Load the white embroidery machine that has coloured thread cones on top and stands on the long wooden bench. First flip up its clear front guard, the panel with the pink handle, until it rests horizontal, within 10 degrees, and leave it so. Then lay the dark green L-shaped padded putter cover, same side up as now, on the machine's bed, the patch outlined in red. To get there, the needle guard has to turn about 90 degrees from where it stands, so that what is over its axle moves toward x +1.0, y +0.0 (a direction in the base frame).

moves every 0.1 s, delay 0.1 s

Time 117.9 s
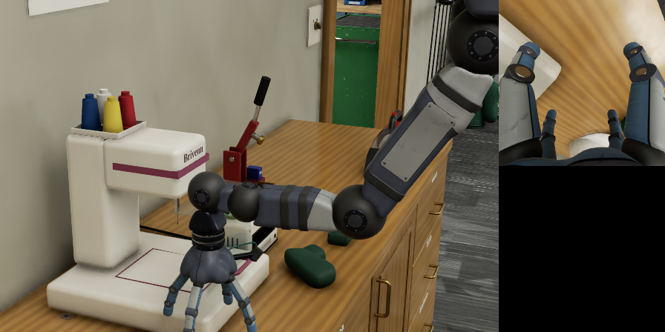C517 R483675574500600500461500408150t500414647i586500647m500586647r414500647e547614555

hold
R499498499501497503500t500504500i496500500m500496500r504500500
R498495497502493507500t500507500i493500500m500493500r507500500
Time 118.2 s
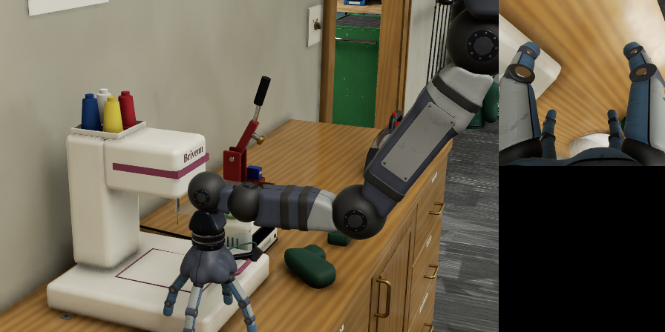C517 R483675574498600500463500407150t500415647i585500647m500585647r415500647e548615555

R498493495504490510500t500510500i490500500m500490500r510500500
R496492494505488512500t500510500i490500500m500490500r510500500
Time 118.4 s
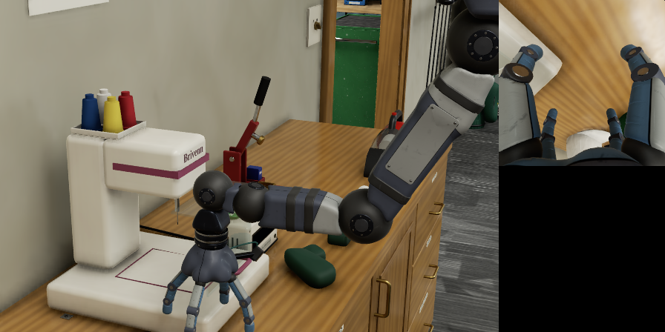C517 R482673573491600503469500405141t500421647i578500647m500578647r422500647e552617553

R496492494505488513500t500509500i490500500m500490500r510500500
R496492494506488513500t500507500i490500500m500490500r510500500
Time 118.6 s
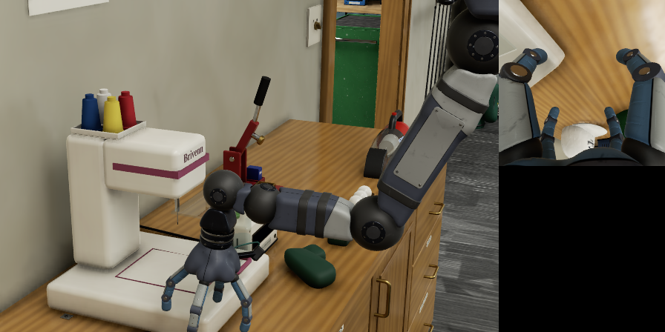C517 R481672572481598505478501402128t500428647i572500647m500572647r428500647e557619551

R496492494507488513500t500505500i489500500m500489500r511500500
R496492494507488513500t500505500i489500500m500489500r511500500
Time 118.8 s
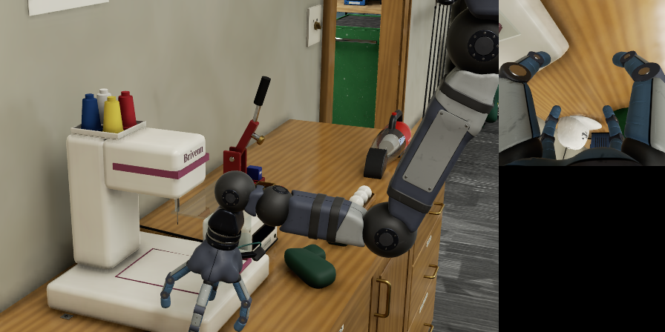C517 R480670571471595508487504401118t500432647i566500647m500566647r434500647e562621550

R496493493507488513500t500506500i489500500m500489500r511500500
R495494493507488513500t500507500i489500500m500489500r511500500
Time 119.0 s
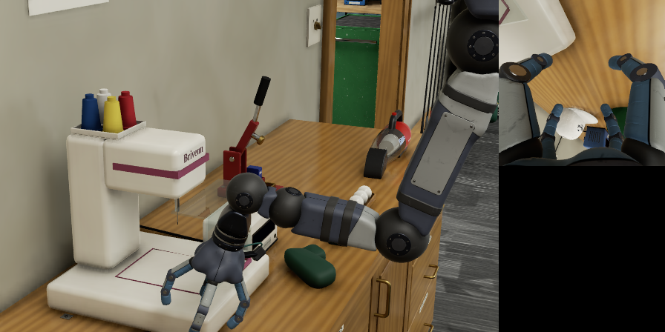C517 R479668569461592509496508400109t500435647i559500647m500559647r441500647e567623549

R495494493508488513500t500508500i489500500m500489500r511500500
R495494493509489513500t500508500i489500500m500489500r511500500
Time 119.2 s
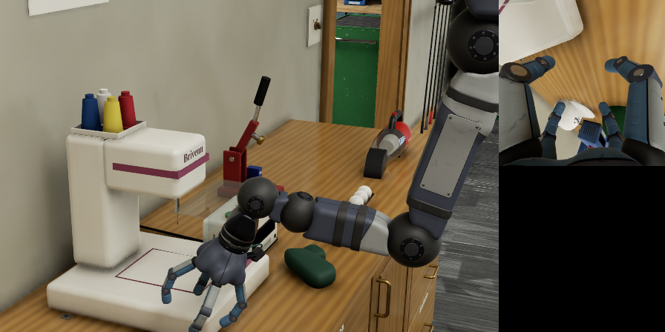C517 R477666568452587510504514401097t500440647i553500647m500553647r447500647e571624547

R496495493509489513500t500509500i488500500m500488500r512500500
R495495493509489513500t500509500i488500500m500488500r512500500
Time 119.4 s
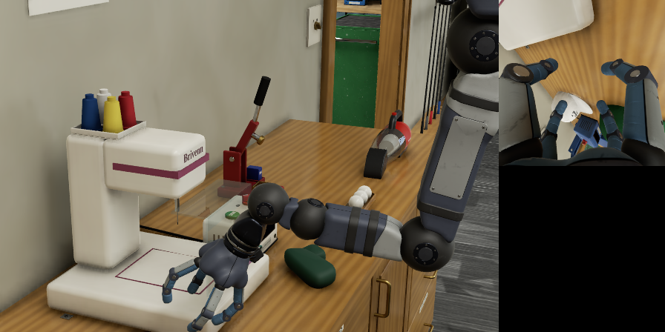C517 R476665566443581512510521403086t500445647i547500647m500547647r453500647e576625546

R495495493510490513500t500509500i488500500m500488500r512500500
R495495492510490513500t500509499i488500499m500488499r512500499
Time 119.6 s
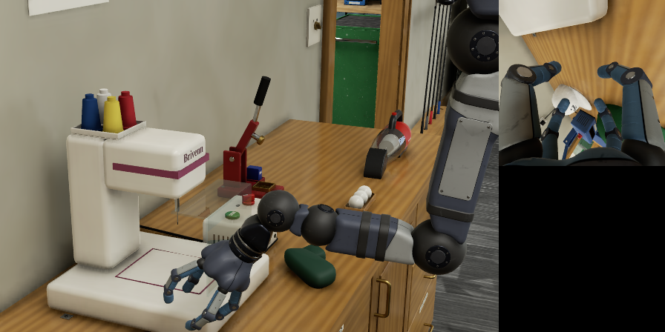C517 R474664565435575512515529406073t500451647i539500647m500539647r461500647e581625544

R496496492510490512500t500510500i494500500m500494500r506500500
R495497492511491513500t500511500i494500500m500494500r506500500
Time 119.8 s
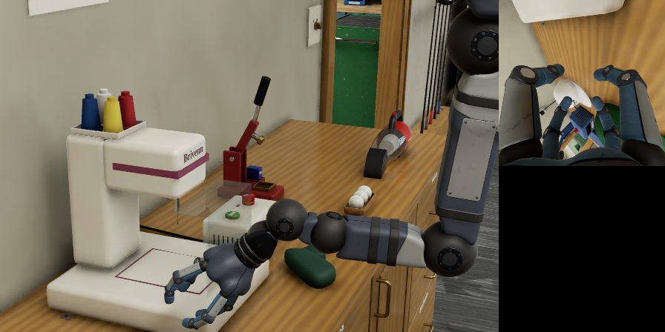C517 R473663563427568513519538409061t500456647i533500647m500534647r466500647e585626544

R494497491511491513500t500511500i495500500m500495500r505500500
R495497492511491513500t500511500i496500500m500496500
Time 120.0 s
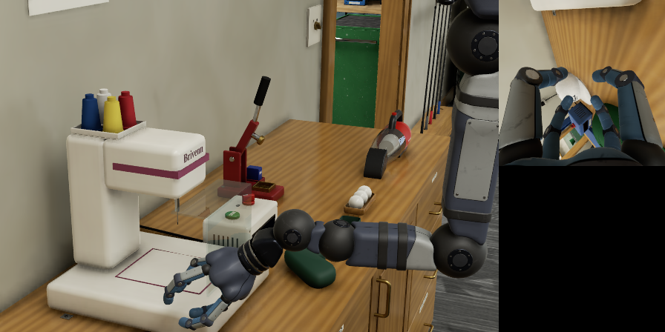C517 R472662561420559513521547414052t500463647i531500647m500531647r469500647e588626543

R494497492511492513500t500505498i491500497m500491497r509500497
R494499492511493513500t500514495i478500491m500478491r522500491
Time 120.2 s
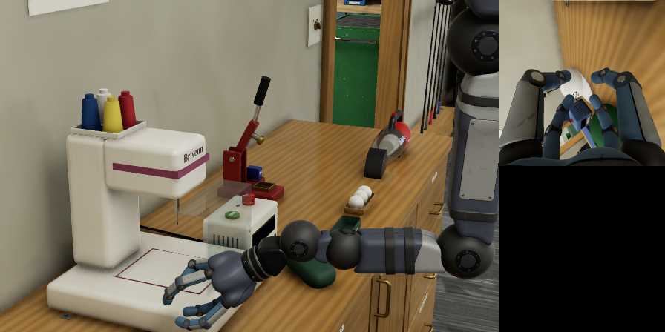C517 R470661560414550512521556420043t500469646i528500646m500528646r472500646e590626543

R494499493510494511500t500502500i501500500m500501500r499500500
R496499495507495508500t500506499i495500498m500495498r505500498
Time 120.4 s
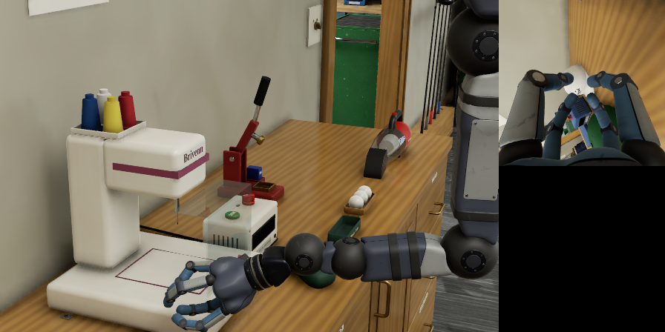C517 R469660558410542512520564425025t500476644i517500642m500517642r483500642e591626543

R498499496504497505500t500495503i512500505m500512505r488500505
Ri508500503m500508503r492500503
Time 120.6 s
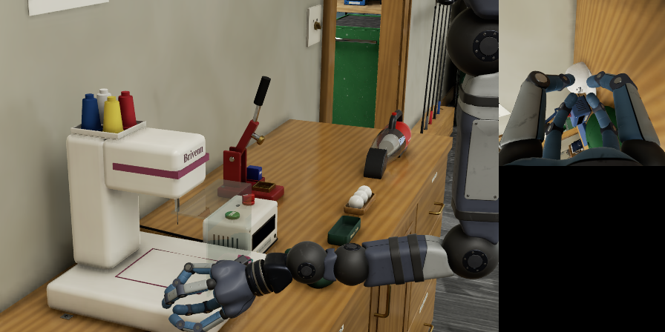C517 R468660557408538511519567428031t500475645i521500644m500521644r479500644e592626542

hold
hold
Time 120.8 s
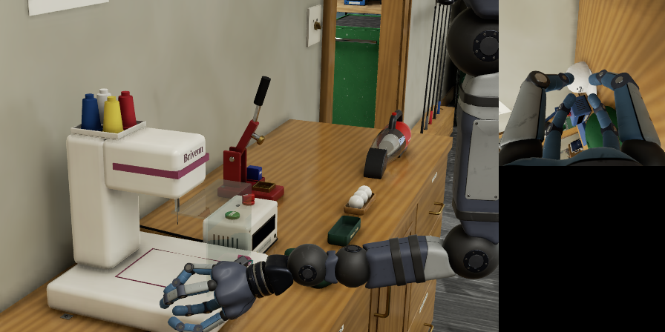C517 R469660557408537511519567428041t500471647i528500647m500528647r472500647e592626542

hold
B498496495
B491487482
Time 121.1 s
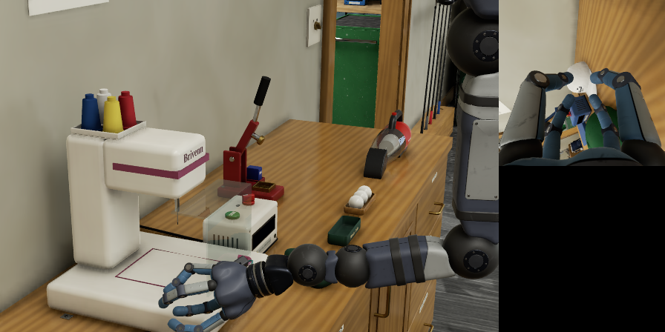C517 R469660557408537511519567428042t500471647i529500647m500529647r471500647e592626543

B482476465
B474466450
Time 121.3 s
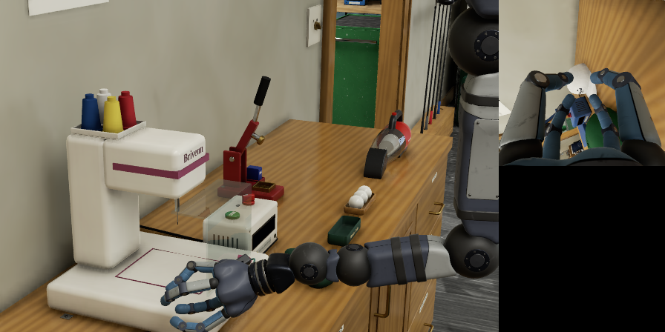C517 R472660563408537514516567428042t500471647i529500647m500529647r471500647e597626546

R501500501 B469458439
B466455433
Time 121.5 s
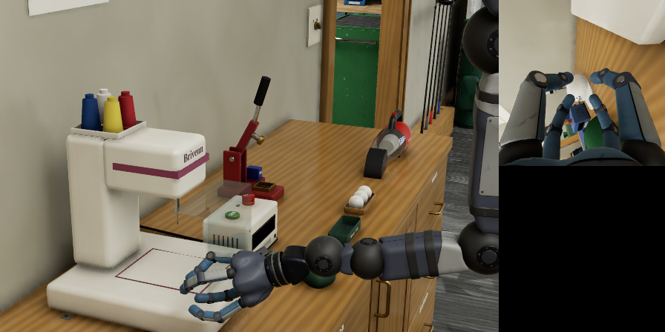C517 R483660578410538521511567427042t500471647i529500647m500529647r471500647e607626550

B466455434
B469460441
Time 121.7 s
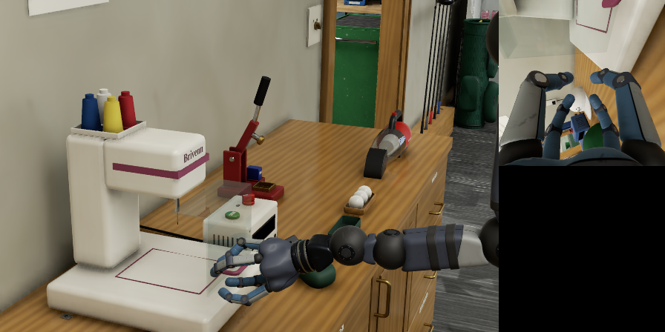C517 R494660591412538528505567426042t500471647i529500647m500529647r471500647e612626553

B475467452
B483478466
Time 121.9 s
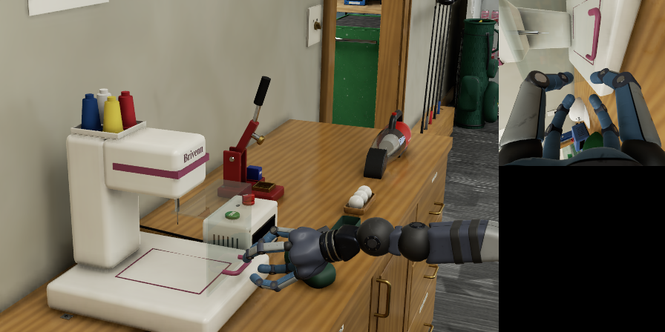C517 R512660608415538537497567426042t500471647i529500647m500529647r471500647e627626557

B493490484
hold
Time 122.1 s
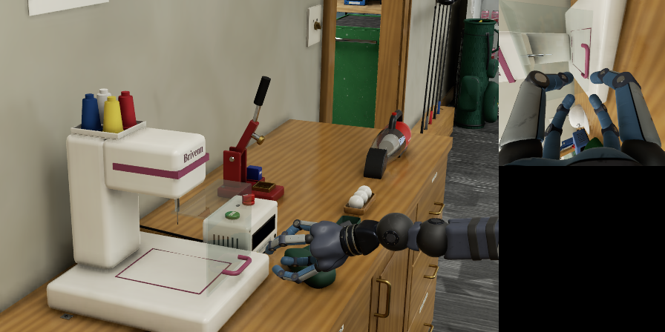C517 R520660614417538541494567426042t500471647i529500647m500529647r471500647e631626558

hold
hold
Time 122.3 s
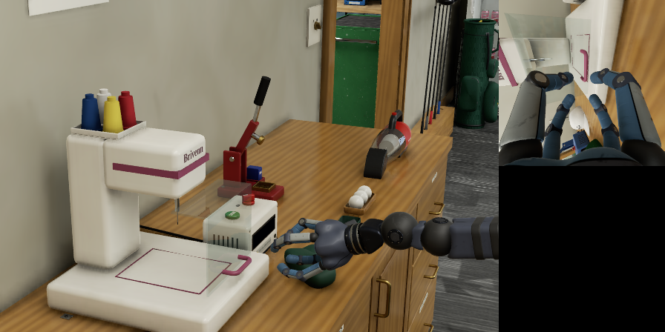C517 R519660614417537541493567426042t500471647i529500647m500529647r471500647e630626558

hold
hold
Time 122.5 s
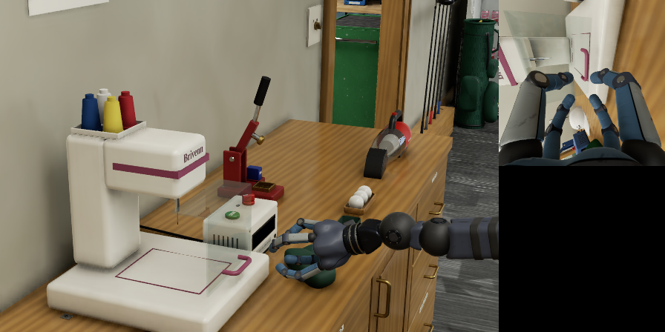C517 R519660613417538541494567426042t500471647i529500647m500529647r471500647e630626558

R492506504
R484512507
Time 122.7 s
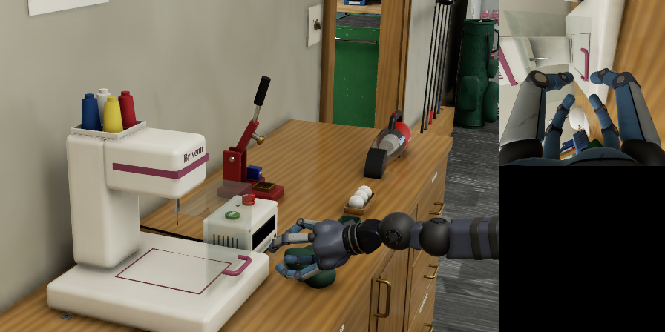C517 R518661614417538541494567426042t500471647i529500647m500529647r471500647e629626559

R477515511
R476517512
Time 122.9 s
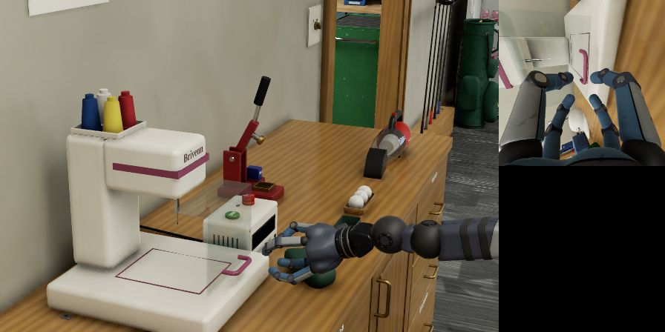C517 R513664616417537541494567426042t500471647i529500647m500529647r471500647e623626561

R476515512
R478512510
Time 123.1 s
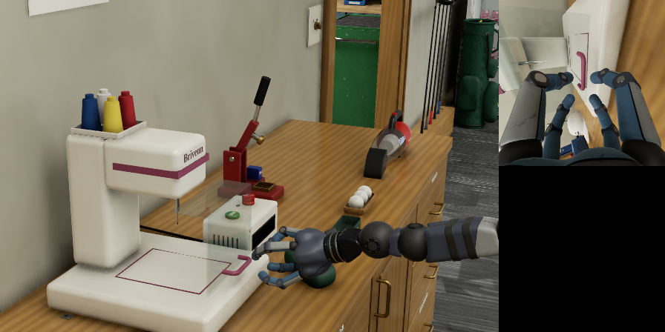C517 R508668619417537541493567426042t500471647i529500647m500529647r471500647e617625564

R480510509
R481509509
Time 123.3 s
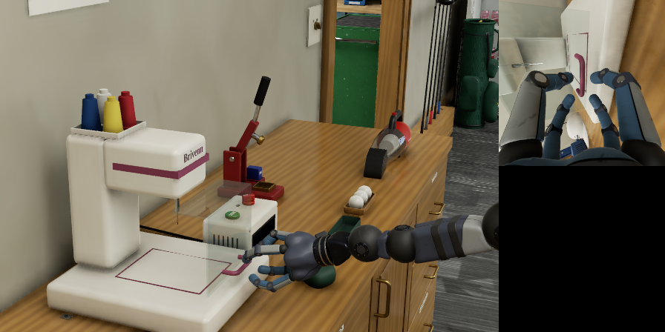C517 R503670621417537541493567426042t500471647i529500647m500529647r471500647e612624567

R484508508
R487506507
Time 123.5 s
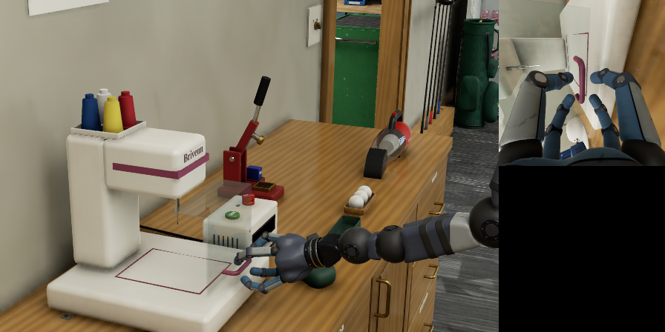C517 R499672622417537541493567426042t500471647i529500647m500529647r471500647e607623569

R493503504
hold
